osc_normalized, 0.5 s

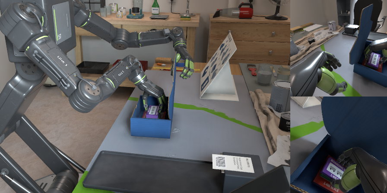R 458 26 776, 0 0 -100, 100 0 0, 43, tips 14 16 124, 21 74 125, 4 74 125, -13 74 121, -27 70 109. L 547 224 872, -30 -44 -85, -75 66 -7, 46, tips 15 -17 124, 21 -76 125, 4 -79 125, -13 -78 121, -28 -80 109. Base. Camera 567 -1153 1324, -12 92 -38, 99 13 0

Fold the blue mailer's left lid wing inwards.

[0.000, 0.000, 0.000, 0.000, 0.000, 0.000, 0.42, 0.000, 0.000, 0.000, 0.000, 0.000, 0.000, 0.000, 0.000, 0.000, 0.000, 0.000, 0.000, 0.000, 0.000, 0.000, 0.182, -0.139, -0.013, -0.107, 0.190, 0.109, 0.32, -0.003, -0.030, 0.001, 0.000, 0.032, 0.000, 0.000, 0.040, 0.000, 0.000, 0.024, 0.000, -0.001, 0.033, 0.000, 0.000, 0.000, 0.000]
